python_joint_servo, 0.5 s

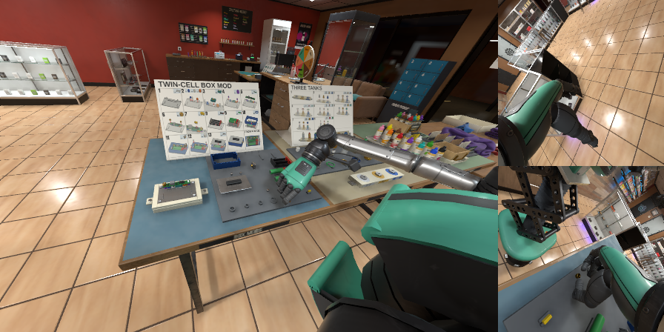R joints 102 109 -100 110 127 -84 -106, 307 -416 14, 16 7 -99, -17 98 4, 9, tips 17 29 107, 18 64 108, 6 44 74, -10 40 66, -21 39 60. L joints 109 68 -60 106 69 -112 58, 477 359 298, 0 0 -100, -85 -53 0, 96, tips 15 12 123, 21 -106 124, 4 -106 125, -13 -107 122, -28 -104 102. Torso joints 232. Base. Head -40 30. Camera 131 -59 398, 58 -56 -59, -64 -76 9
right.servo_j([1.778, 1.907, -1.750, 1.918, 2.221, -1.461, -1.857])
right.gripper.move(0.009)
right.move_thumb(0.017, 0.029, 0.107)
right.move_index(0.018, 0.064, 0.108)
right.move_middle(0.006, 0.044, 0.074)
right.move_ring(-0.010, 0.040, 0.066)
right.move_little(-0.021, 0.039, 0.060)
left.servo_j([1.903, 1.179, -1.050, 1.851, 1.197, -1.952, 1.007])
left.gripper.move(0.096)
left.move_thumb(0.015, 0.012, 0.123)
left.move_index(0.021, -0.106, 0.124)
left.move_middle(0.004, -0.106, 0.125)
left.move_ring(-0.013, -0.107, 0.122)
left.move_little(-0.028, -0.104, 0.102)
torso.move(0.232)
base.move(0.000, 0.000, 0.000)
head.move(-0.704, 0.522)

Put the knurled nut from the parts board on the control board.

right.servo_j([1.744, 1.799, -1.724, 1.845, 2.217, -1.564, -1.737])
right.gripper.move(0.010)
right.move_thumb(0.017, 0.029, 0.106)
right.move_index(0.017, 0.064, 0.108)
right.move_ring(-0.010, 0.041, 0.065)
